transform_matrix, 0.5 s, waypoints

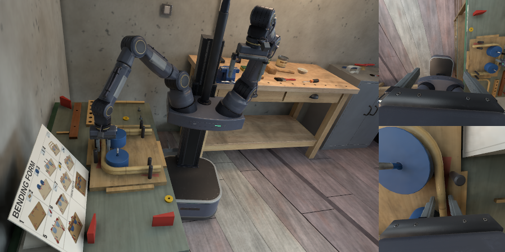R 401 -540 801, -2 0 -100, 17 -99 0, 32. L 446 21 1259, 0 0 -100, 0 -100 0, 110. Base. Camera 1370 -349 1601, -83 17 -54, 9 98 16
right matrix: 0.986 0.168 -0.018 0.401 0.168 -0.986 -0.002 -0.540 -0.018 -0.001 -1.000 0.801; gripper: 0.032
left matrix: 1.000 0.000 -0.002 0.446 0.000 -1.000 0.001 0.021 -0.002 -0.001 -1.000 1.259; gripper: 0.110
base: 0.000 0.000 0.000

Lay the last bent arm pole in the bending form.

right matrix: 0.986 0.170 -0.001 0.338 0.170 -0.986 0.000 -0.549 -0.001 -0.001 -1.000 0.866; gripper: 0.036
left matrix: 1.000 0.000 -0.001 0.446 0.000 -1.000 0.000 0.020 -0.001 0.000 -1.000 1.258
